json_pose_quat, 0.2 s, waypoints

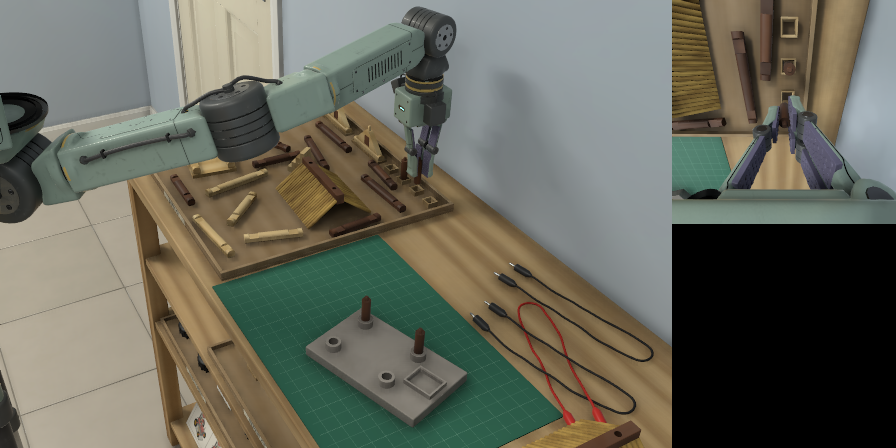R 874 -120 68, 0 -1 -100, 100 1 0, 10. Base. Camera 159 -1139 779, 39 73 -56, 88 -47 1
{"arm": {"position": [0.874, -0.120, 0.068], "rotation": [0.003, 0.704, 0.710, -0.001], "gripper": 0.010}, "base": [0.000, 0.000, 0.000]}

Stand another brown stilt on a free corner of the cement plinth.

{"arm": {"position": [0.850, -0.152, 0.089], "rotation": [0.001, 0.704, 0.710, -0.001], "gripper": 0.000}}
